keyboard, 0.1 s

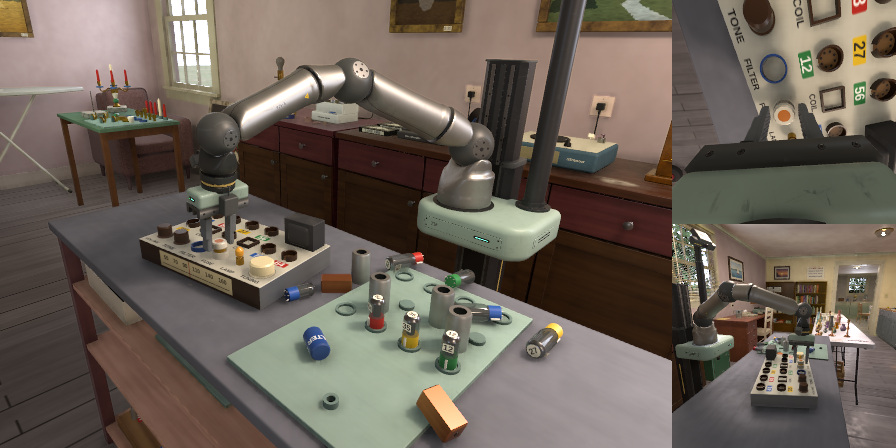R -232 373 817, -9 99 9, 68 0 73, 40. Base. Camera 460, 1 37 93, 100 -2 0

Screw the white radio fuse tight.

> q12
